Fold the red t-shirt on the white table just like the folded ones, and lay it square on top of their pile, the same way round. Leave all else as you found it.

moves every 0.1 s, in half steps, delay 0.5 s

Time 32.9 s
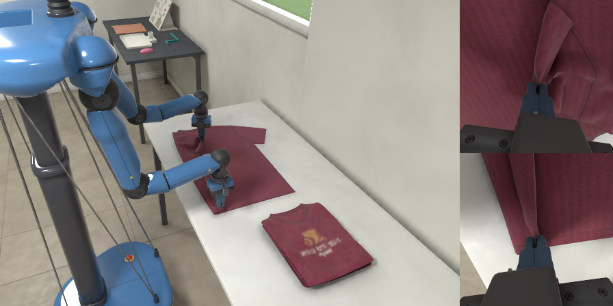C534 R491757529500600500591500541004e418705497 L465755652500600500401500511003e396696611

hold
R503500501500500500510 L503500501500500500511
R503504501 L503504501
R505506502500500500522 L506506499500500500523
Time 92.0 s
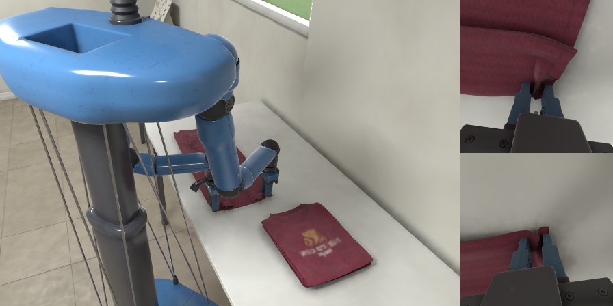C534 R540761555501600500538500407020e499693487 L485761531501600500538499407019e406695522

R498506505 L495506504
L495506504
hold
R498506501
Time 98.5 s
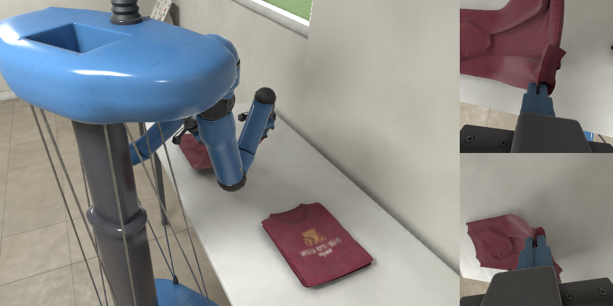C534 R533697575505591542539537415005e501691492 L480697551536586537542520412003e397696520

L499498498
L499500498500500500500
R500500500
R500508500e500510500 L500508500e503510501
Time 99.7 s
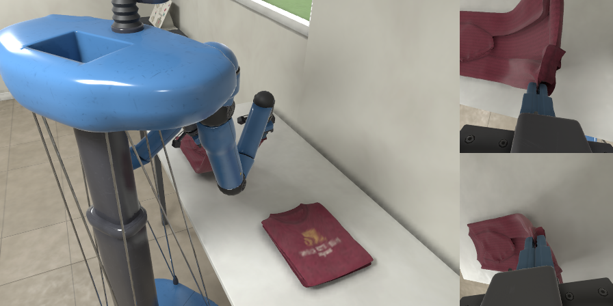C534 R533703575505590543538537416005e501696493 L480702552537585538542521412003e396701520

hold
hold
hold
B501502500
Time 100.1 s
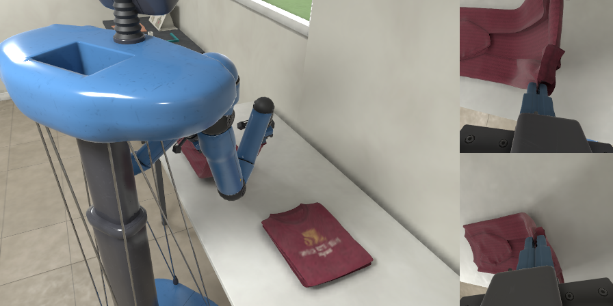C534 R533707576505590543538538416005e501702493 L480707552537585538542521412003e397707520

R500500500 B506508500
B513517500
B520526500
B526534500
B531540500
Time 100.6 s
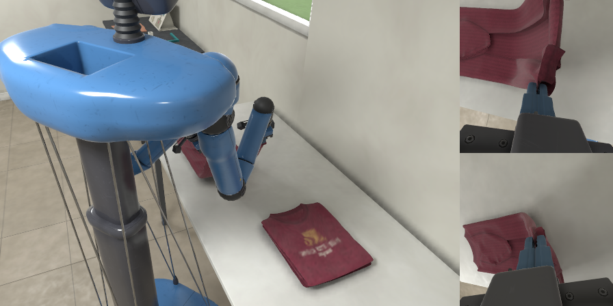C534 R533707576505590543538538416005e501702493 L480707552537585538542521412003e396707520

B534544500
B535545500
B535545500
B533543500
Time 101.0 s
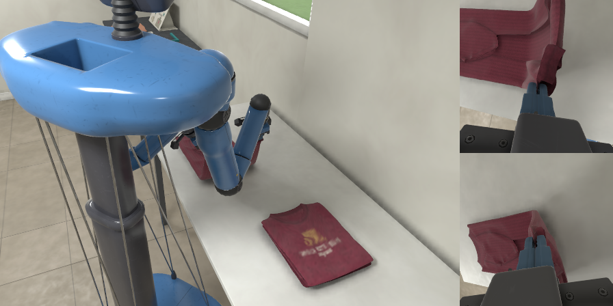C534 R529707584505590543538538416005e498702501 L476707561537585539542522412003e393707528

B530539500
B525532500
B520525500
B513516500
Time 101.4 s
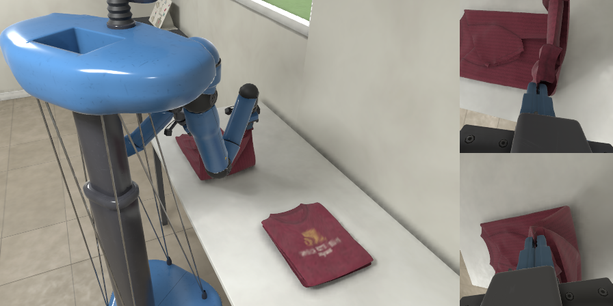C534 R520707608505590542538537416005e489702523 L466707585537585538542521412003e384707550

B506507500
hold
hold
hold
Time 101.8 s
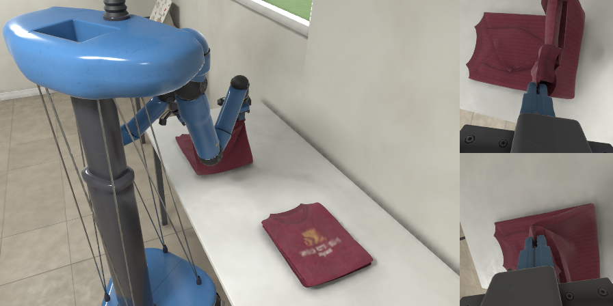C534 R512708628506591542538537415005e481702543 L459707604537585538542521412003e376707570

hold
hold
hold
hold
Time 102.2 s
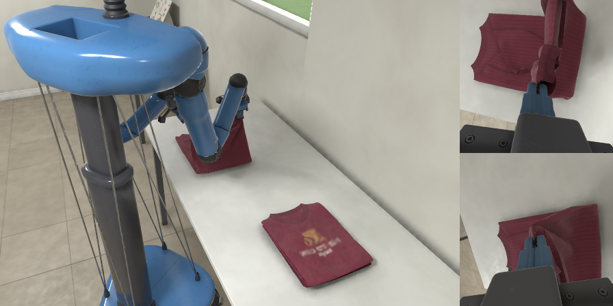C534 R511707630505590543538537416005e479702548 L458707607537585538542521412003e374707575

hold
hold
hold
hold
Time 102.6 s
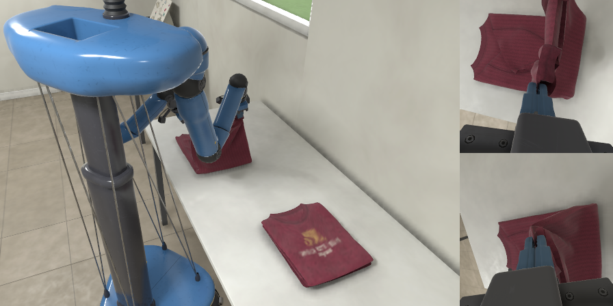C534 R511707631505590543538537416005e479702548 L458707607537585538542521412003e374707575

R494508512499498503500 L494508510498498505500
R493518521497498504500 L489518519497498508500
R491522527495498504500 L489524523496498511500
R490524529496496506500 L486526527495496513500
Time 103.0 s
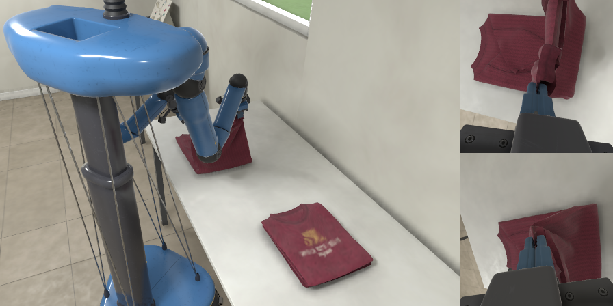C534 R511707630505590543538538416005e479702548 L458707607537585538542522412003e374707575

R489526532496496506500 L485526529495496513500
R487528533495496507500 L483530530494496516500
R485530534495496507500 L482532531494496516500
R485530534495496507500 L483532533494496516500
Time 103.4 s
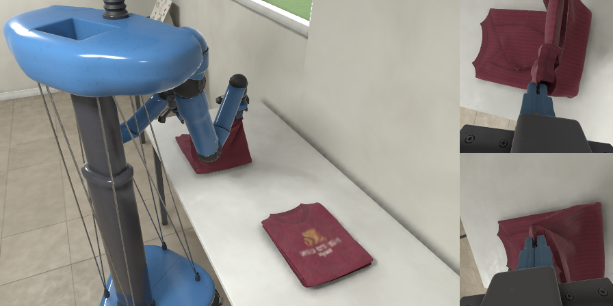C534 R510710633503591541539537415005e479701549 L456710609533587537542522412003e374707575

R484532536496496506500 L483534533494496516500
R482534537496496506500 L481536534496496515500
R481538538496498506500 L480538536498496514500
R481538538498500505500 L481538538497498512500
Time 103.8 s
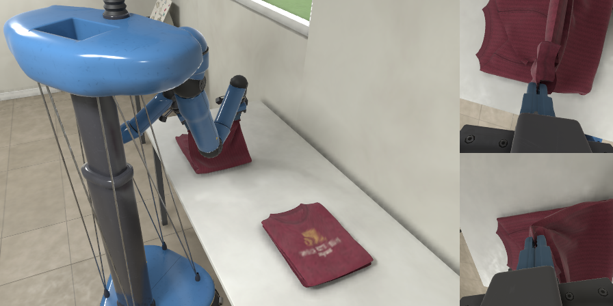C534 R507716641497593537539535415005e480700554 L453716616522591534542523412003e376707576

R481540538500500504500 L481540538497498512500
R481538538500498504500 L481540538497498512500
R480540536500498504500 L480540536499498512500
R480538536500500504500 L480538536499498512500
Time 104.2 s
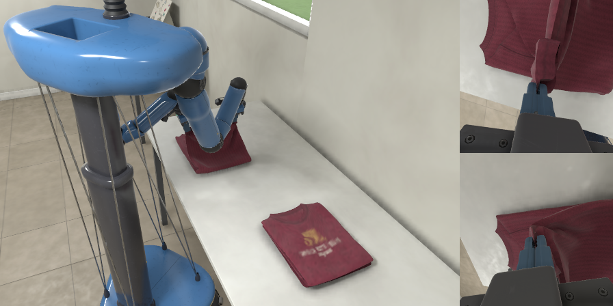C534 R504724649492594533540534415005e480697559 L449724624510594531542525413003e378707578

R482538536 L482538536498498510500
R482534536501500502500 L483536535497498508500
R483534533 L483534533498500505500
R485532534503500501500 L483530530500500504500
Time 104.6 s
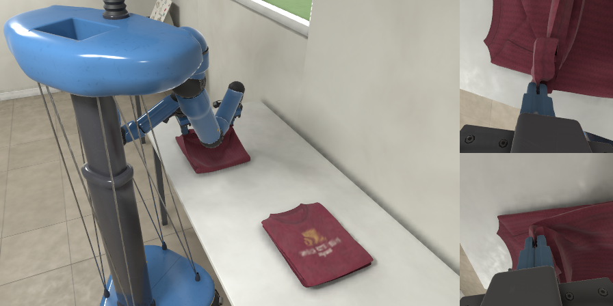C534 R499733657488594532539534415005e480695564 L445733632501596529541526413003e379707579

R484530532 L484530528
R485526529503500501500 L487528528499500503500
R486526527504500500500 L486526527497500504500
R487524524 L487522524
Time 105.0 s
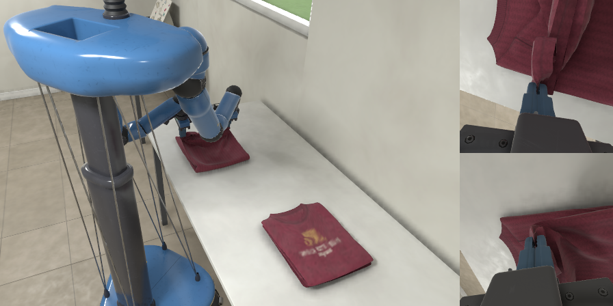C534 R495741665486594531538535414005e480691570 L441742640493596527540527413003e381707581

R489522523503500501500 L488520521499498503500
R490518520 L489518519500498504500
R493510512 L494510512
hold
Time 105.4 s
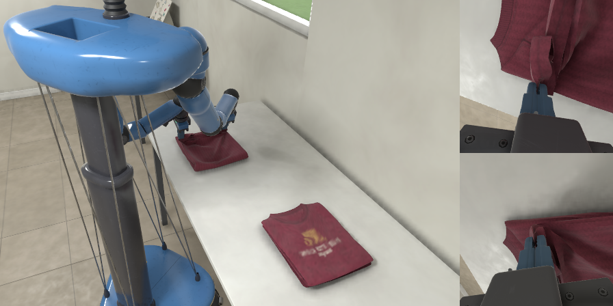C534 R492748672485593533538536415005e480687575 L438748647491596526540527412003e381706582

hold
hold
R500496500500500500510 L499498498497500499511
R499496503500500500523 L500498500496500497525
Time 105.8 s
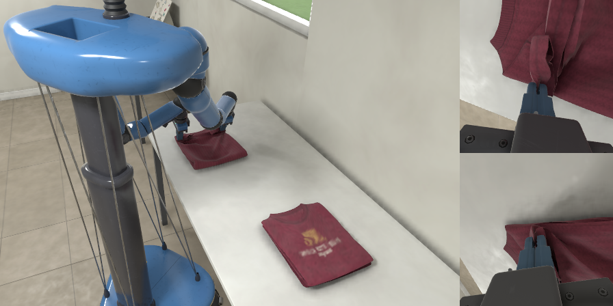C534 R489753677485593534538537415005e480683580 L435753651488596525540528412003e382706584

R497494504 L499498503494500496500
R497492504500500500539 L499496503492500497540
R496490502 L499496503492500497537
R496490502500500500522 L497498504492500497535
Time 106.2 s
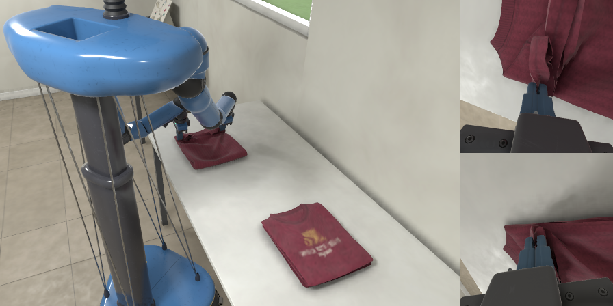C534 R489753677485593534538537415005e480683581 L435753651488596525540528412003e382706584

R496494500 L498498501494500496500
R496496502 L500496500496500497500
hold
R500498500
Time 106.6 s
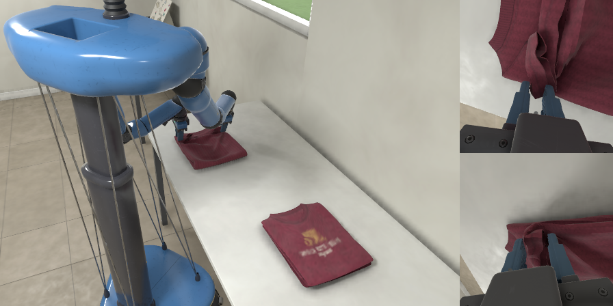C534 R489751678485593534538537415041e479683581 L435752652491597520540522411028e383706585

hold
hold
hold
hold
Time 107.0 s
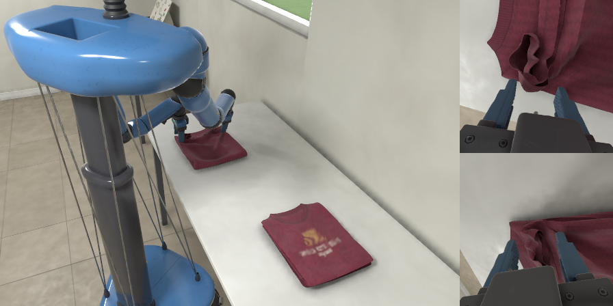C534 R488750678485593534538537415056e479683581 L435752652493598516541518410056e383706586

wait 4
R499506498 L502508499
R497512499 L504516498
R495512503 L502516504
R495508507500500500491 L498510510500500500491
R494506510 L495504513
R494504512500500500479 L494502514500500500479
R495500513 L494500514
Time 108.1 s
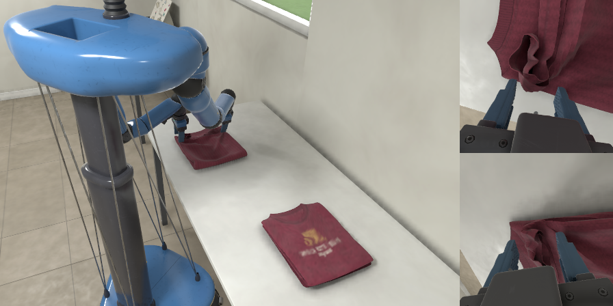C534 R488751678485593534538537415056e479683581 L435752652493598516541518410056e383706586

R494500512500500500467 L495498513500500500467
R494498512 L494496512
R494498510500500500460 L494494512500500500490
R494498510500500500463 L494494512500500500490
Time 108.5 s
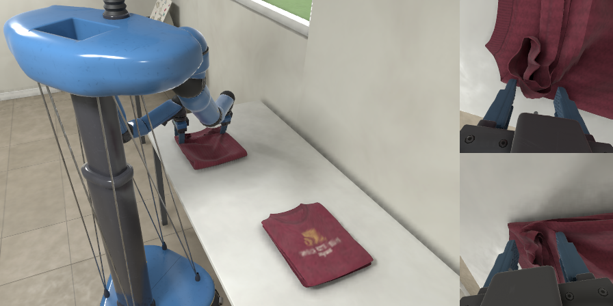C534 R487753679485593534538537415056e479681583 L435755654493598516541518410056e384705587

R496498511 L495496509
R498498505 L498498505500500500497
hold
L500498500
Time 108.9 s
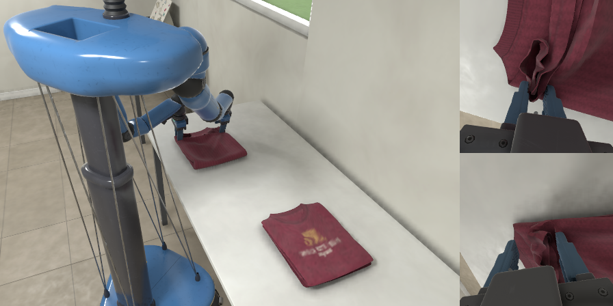C534 R486753682485593534538537415049e479677587 L434755657493598516541518410023e384705589

R500500500500500500494 L499498498500500500495
R500500500500500500494 L499498498500500500495
hold
hold
